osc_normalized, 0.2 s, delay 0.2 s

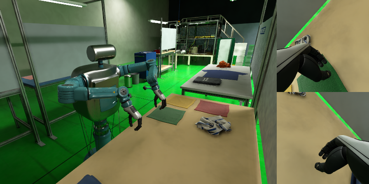R 545 -205 933, -17 0 -98, 98 -3 -17, 23, tips 15 28 124, 21 65 126, 4 66 125. L 553 114 931, -17 1 -98, -98 3 17, 23, tips 15 -28 124, 21 -66 125, 4 -66 125. Base. Camera 1004 -833 1435, -52 78 -34, 84 55 -3

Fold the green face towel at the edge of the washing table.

[0.000, 0.000, 0.000, 0.000, 0.000, 0.000, 0.53, 0.000, 0.000, 0.000, 0.000, 0.000, 0.000, 0.000, 0.000, 0.000, 0.000, 0.000, 0.000, 0.000, 0.000, 0.000, 0.52, 0.000, 0.000, 0.000, 0.000, 0.000, 0.000, 0.000, 0.000, 0.000, -0.048, 0.274, -0.003]
